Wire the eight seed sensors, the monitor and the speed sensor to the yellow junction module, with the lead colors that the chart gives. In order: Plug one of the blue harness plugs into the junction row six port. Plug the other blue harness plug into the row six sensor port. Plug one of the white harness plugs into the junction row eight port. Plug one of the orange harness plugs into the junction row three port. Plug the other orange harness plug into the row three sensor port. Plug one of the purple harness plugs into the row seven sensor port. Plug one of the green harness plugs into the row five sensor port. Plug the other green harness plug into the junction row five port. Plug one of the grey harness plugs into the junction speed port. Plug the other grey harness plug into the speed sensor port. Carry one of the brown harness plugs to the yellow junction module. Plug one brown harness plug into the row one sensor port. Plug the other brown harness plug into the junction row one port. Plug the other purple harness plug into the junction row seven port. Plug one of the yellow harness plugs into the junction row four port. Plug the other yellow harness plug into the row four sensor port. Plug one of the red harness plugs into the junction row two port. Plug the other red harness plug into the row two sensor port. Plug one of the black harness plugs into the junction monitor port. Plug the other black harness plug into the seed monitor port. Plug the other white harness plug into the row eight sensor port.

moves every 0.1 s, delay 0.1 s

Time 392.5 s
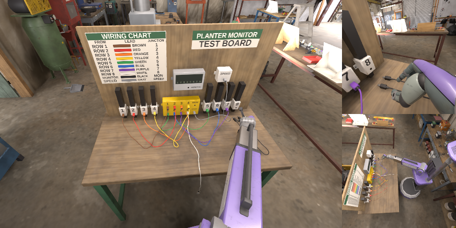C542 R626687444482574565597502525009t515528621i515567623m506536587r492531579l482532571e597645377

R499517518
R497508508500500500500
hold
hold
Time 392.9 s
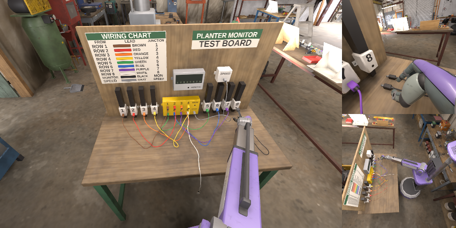C542 R627694450481573565597502525009t515528621i515567623m506536587r492531579l482532571e599653386

hold
hold
hold
R499499500
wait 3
R500504510500499500500t500496500i500503500
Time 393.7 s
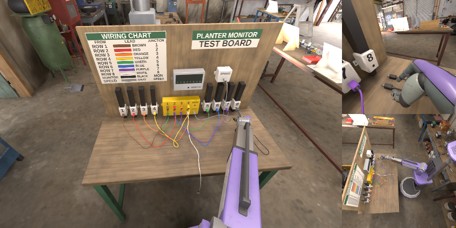C542 R626694451481573565597502525009t515528621i515567623m506536587r492531579l482532571e599653386

R501510521500498500500
R501516524500498500500i500503500
R500518519
R500515510
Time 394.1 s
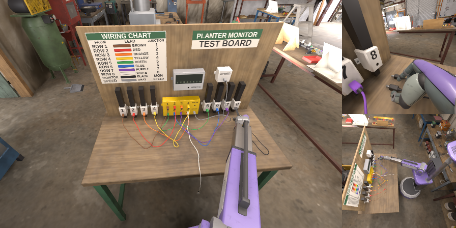C542 R626700459480573565596502528014t515525621i515570623m506536587r492531579l482532571e600658394

R500510503t500501501i500495500
R500505500t500504500i500492499
hold
R500500499t500505500i501495499
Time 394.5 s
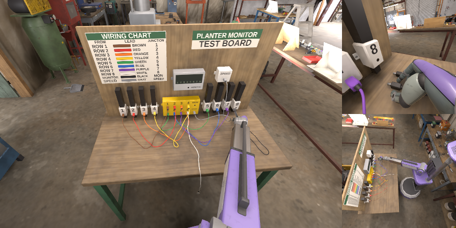C542 R626703461480573565596502528009t515526622i515565623m506536587r492531579l482532571e601661396

Rt500504500
Rt500504500i500501500
Rt500504500i500503501
Rt499504500i499503501
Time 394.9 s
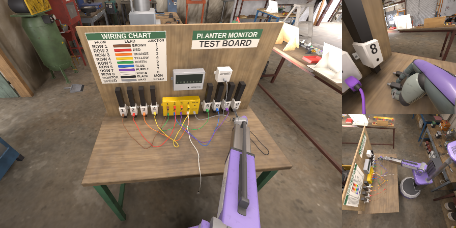C542 R626703461480573565596502528004t516531622i516562622m506536587r492531579l482532571e601661396

Rt499504500
Rt499505500i500498500
Ri501496499
Rt500504500i501495499
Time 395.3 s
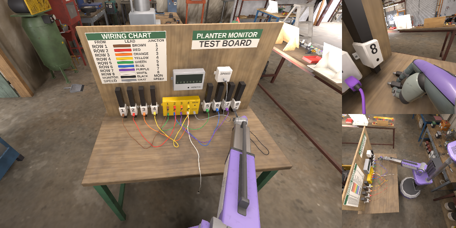C542 R626703460480573565596502528000t516535622i516564622m506536587r492531579l482532571e601661396

Rt500506498i501494499m500500499
Rt502520491i503481495m500499496r500499496l501500497
R500499500t503531483i505469488m500498496l501499496
R500498500t502522489i504477492m500498496r500499496l502499496
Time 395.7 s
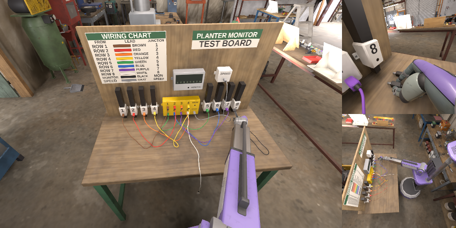C542 R626703460480573565596502528000t516537622i516561622m506536585r492531577l482532569e601661396

Rt501515493i501485496m500498496r500499496l502499496
R500498499i499485495m500498496r500499496l502499496
Rt504516494i496483494m500499496r500499496l501499496
Rt504517494m501499496r500499496l501499496
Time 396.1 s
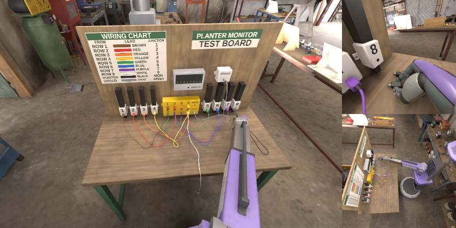C542 R627703461480573565596502528000t513537621i517562622m506533580r492530573l484530564e601661396

Rm501499496r500499496
Rm500499496r500499496l500500498
R500498499m500499496r500499496l500501498
R501493495m500499496r500499496
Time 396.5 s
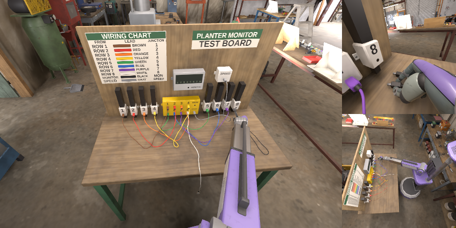C542 R627703460480573565596502528000t514537622i517561622m507532575r492528568l484530559e601661395

R502486488
R503474472m500500497r500500497l500501499
R502464457
R498462447500501500500
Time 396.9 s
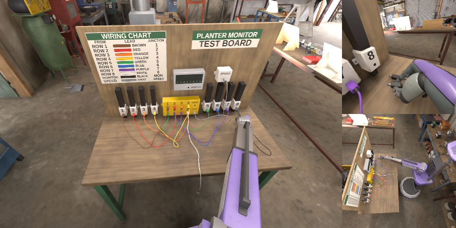C542 R627693450480573565596502527000t514537622i517561622m507532571r492528566l483531557e601653385

R493464444501501499500t504521491i503479493m500501499r500501498
R482467447500502499500t504525489i503475491
R470468453500503499500t505528486i503472488r500501498
R456472465500505498500t506530484i502468486
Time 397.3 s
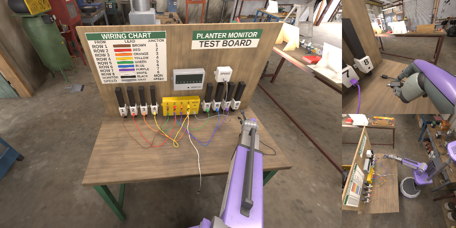C542 R621679429483573566597501524000t512538621i519561622m507533570r492529564l483531557e592640364

R445476477501506498500t508533481i504465483
R438478486501506497500t509534480i506464483
R436480491500506497500
R437481496500506498500
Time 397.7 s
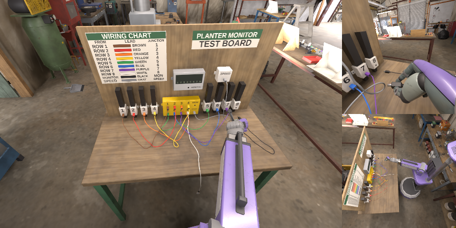C542 R600671422491573568599497517000t512538621i517561622m507533570r492529564l483531557e574635357

R457488500500504499500
R482495502
R496499502
Rt508527486i505470488m500500499r499500498l501500500
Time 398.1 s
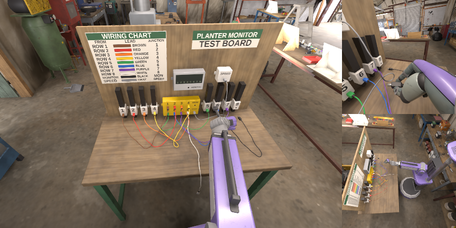C542 R586667421496573568599495512000t512538621i517561622m507533570r492529564l483531557e557631357

Rt507519491i503479493m500499499l500500499
Rt507516494i502483495
R501499501t506517493l501500500 B499500500
R501499504t504517493l501500501 B497501500
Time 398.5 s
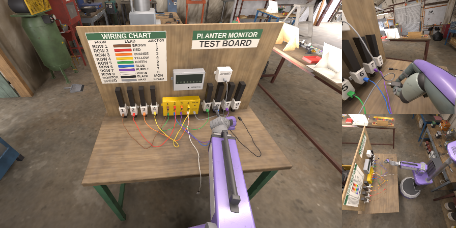C542 R586667422495573568599495512000t515537622i516561622m507532569r492529563l483531556e557631357

R501499506 B494501500
R500499508 B491502500
R501499510 B488503500
R501499512 B487503500
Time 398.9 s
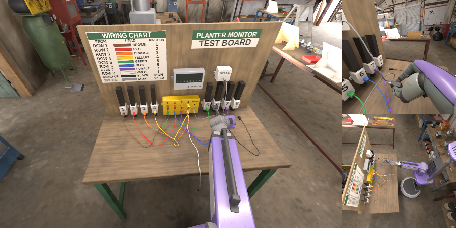C542 R586667425495573568599495512000t516537622i516561622m507532569r492529563l483531556e557631360

R501499513 B486503500
R501500514t501518493 B486503500
R500499513 B486504500
R500499513 B487503500
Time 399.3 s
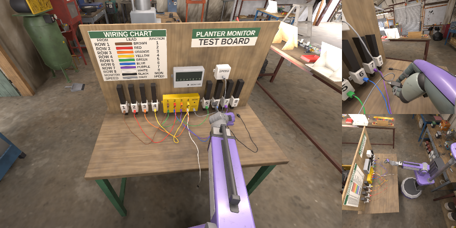C542 R587667431495573568599495512000t515537622i516561622m507532569r492529563l483531556e558631367

R500499511 B488503500
R501500509 B490502501
R501500507 B493502501
R501499504 B496501500
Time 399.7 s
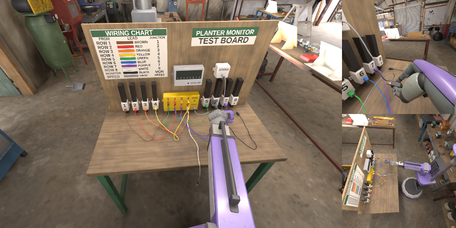C542 R587667436495573568599495512000t515537622i516561622m507532569r492529563l483531556e558631371

R500499502
hold
R500500500
Rt501518493
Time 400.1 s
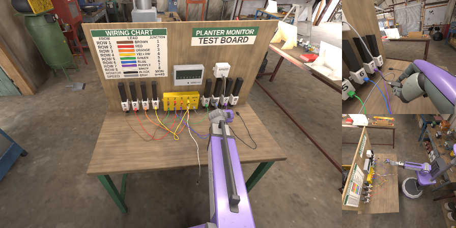C542 R587667436495573568599495512000t515537622i516561622m507532569r492529563l483531556e558631371

hold
hold
hold
hold
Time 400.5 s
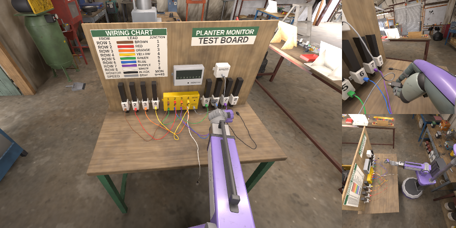C542 R587667436495573568599495512000t513537622i516561622m507532569r492529563l483531556e558631371

hold
R493499500501502500500
R483500500501505499500
R465501501502509498500
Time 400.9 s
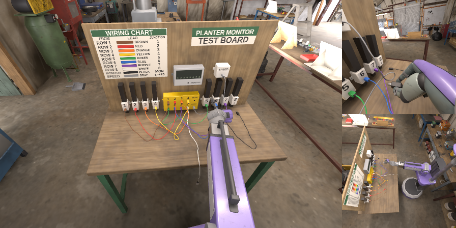C542 R585667436497573568599495510000t513537622i516561622m507532569r492529563l483531556e557631371

R451502504503512497500
R447503513503509497500t504522490i504479493m500501501
R451503524502503498500t504525488i504475491
R460503536500498499500t505528486i504472489
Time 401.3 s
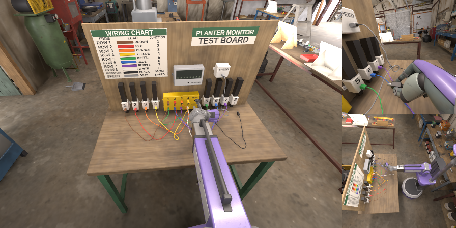C542 R566668440508570571600491497000t512538622i518561622m507532570r492529563l483531556e538634376

R469503544499496500500t505524489i501476491
R476502550498497500500t509526487i502473489
R479503552498499500500t511530484i504469487
R484511549498500500500t512533481i507466484
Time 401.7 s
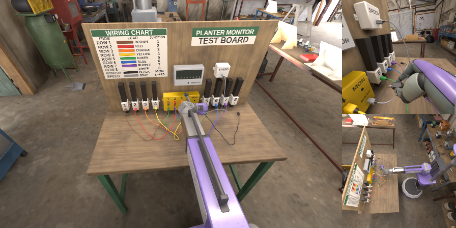C542 R553670462507572569600490500000t509538621i516561622m507533570r492529563l483531556e525636400

R489518544t512535479i507464483
R494515531
R498507517
R500500505
